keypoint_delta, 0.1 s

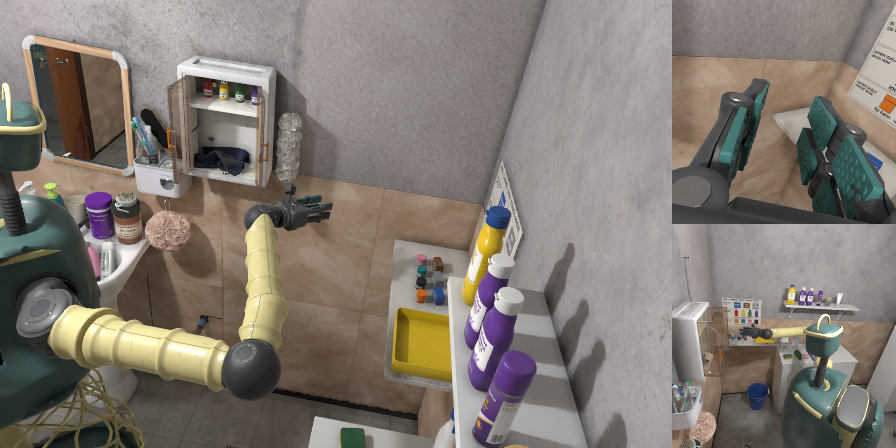R 44 832 1340, 70 18 69, 70 3 -72, 37. Base. Camera 2110, 6 55 83, 99 -11 0

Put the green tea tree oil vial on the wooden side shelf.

R464471507484497509485497523 B500500500
